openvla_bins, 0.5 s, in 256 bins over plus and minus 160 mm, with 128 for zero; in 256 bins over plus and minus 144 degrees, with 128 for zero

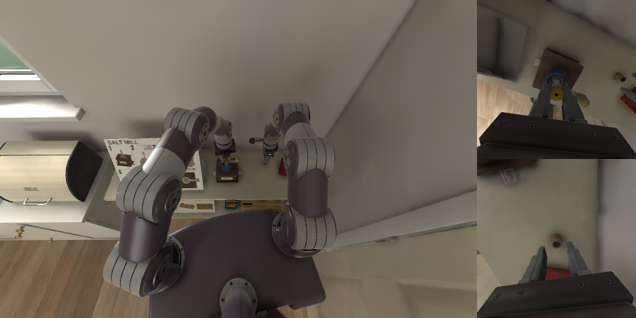R 153 -10 983, 0 52 86, -1 -86 52, 40. L -63 -2 870, 0 53 85, 98 -18 12, 25. Camera 1701, 0 -52 -85

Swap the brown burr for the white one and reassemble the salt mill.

128 128 128 128 128 128 107 128 128 128 128 134 138 1
